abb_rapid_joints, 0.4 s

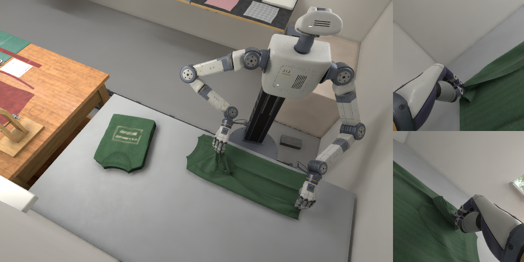R joints 25 69 -79 130 -33 -70 105, 433 -277 77, 47 -7 -88, 87 -12 48, 0, tips 15 45 122, 22 50 125, 3 49 126, -13 47 122, -28 49 109. L joints 26 35 -47 93 -5 -33 53, 638 163 48, 46 -10 -88, -86 20 -47, 0, tips 17 -41 124, 21 -54 127, 3 -47 125, -13 -47 122, -28 -49 109. Torso joints 755. Base. Camera 1115 -318 1299, -54 -9 -84, -22 98 4
T_ROB_R: MoveAbsJ [25.1,69.1,-79.2,130.1,-32.6,-70.1,105.4], vmax, fine, tool0;
T_ROB_R: g_MoveTo 0.0;
T_ROB_R: Set_thumb [14.7,44.8,122.3];
T_ROB_R: Set_index [22.2,50.0,125.4];
T_ROB_R: Set_middle [3.3,49.5,126.3];
T_ROB_R: Set_ring [-12.9,47.1,122.0];
T_ROB_R: Set_little [-27.6,49.3,109.2];
T_ROB_L: MoveAbsJ [25.5,35.1,-47.3,92.7,-4.9,-33.1,53.3], vmax, fine, tool0;
T_ROB_L: g_MoveTo 0.0;
T_ROB_L: Set_thumb [16.7,-40.6,123.9];
T_ROB_L: Set_index [21.2,-53.6,126.6];
T_ROB_L: Set_middle [2.9,-46.5,125.1];
T_ROB_L: Set_ring [-12.8,-47.3,121.9];
T_ROB_L: Set_little [-27.6,-48.7,109.3];
Set_torso [754.6];
Set_base [0.0,0.0,0.0];

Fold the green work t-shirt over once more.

T_ROB_R: MoveAbsJ [22.8,73.6,-80.9,127.8,-42.9,-59.1,111.4], vmax, fine, tool0;
T_ROB_R: Set_thumb [21.1,78.8,101.3];
T_ROB_R: Set_index [18.2,27.8,113.8];
T_ROB_R: Set_middle [5.3,36.0,118.0];
T_ROB_R: Set_ring [-12.9,47.0,122.0];
T_ROB_R: Set_little [-27.5,49.5,109.2];
T_ROB_L: MoveAbsJ [22.4,35.3,-45.8,94.0,-10.2,-31.6,56.7], vmax, fine, tool0;
T_ROB_L: Set_thumb [20.8,-79.3,101.0];
T_ROB_L: Set_index [18.6,-26.2,113.1];
T_ROB_L: Set_middle [5.8,-36.0,118.6];
T_ROB_L: Set_ring [-12.8,-48.1,121.8];
T_ROB_L: Set_little [-27.5,-49.5,109.3];
